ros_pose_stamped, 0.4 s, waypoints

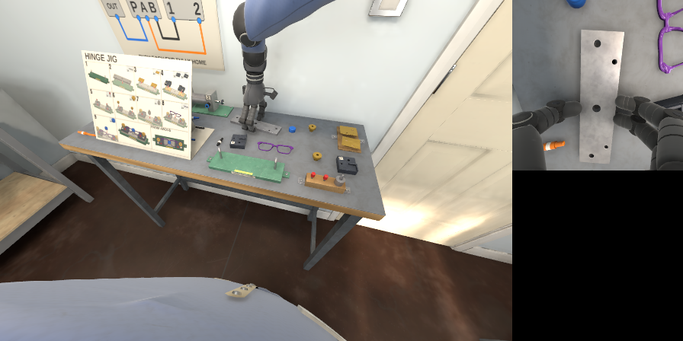R 715 272 8, 1 0 -100, -100 9 -1, 49, tips 0 -36 162, 15 36 163, -15 36 163. Base. Camera 129 30 426, 61 25 -75, 38 -93 0
pose: {position: {x: 0.7151, y: 0.2716, z: 0.0083}, orientation: {x: -0.676, y: 0.737, z: -0.002, w: 0.004}}
gripper: {position: 0.0491}
thumb: {thumb_x: 0.0000, thumb_y: -0.0359, thumb_z: 0.1616}
index: {index_x: 0.0152, index_y: 0.0356, index_z: 0.1630}
middle: {middle_x: -0.0152, middle_y: 0.0358, middle_z: 0.1634}
base: {forward: 0.0000, left: 0.0000, turn_left: 0.000}

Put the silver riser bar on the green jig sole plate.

pose: {position: {x: 0.7155, y: 0.2718, z: 0.0324}, orientation: {x: -0.676, y: 0.737, z: -0.001, w: 0.003}}
gripper: {position: 0.0305}
thumb: {thumb_x: 0.0000, thumb_y: -0.0147, thumb_z: 0.1522}
index: {index_x: 0.0152, index_y: 0.0178, index_z: 0.1564}
middle: {middle_x: -0.0152, middle_y: 0.0194, middle_z: 0.1577}
base: {forward: -0.0002, left: 0.0001, turn_left: 0.000}
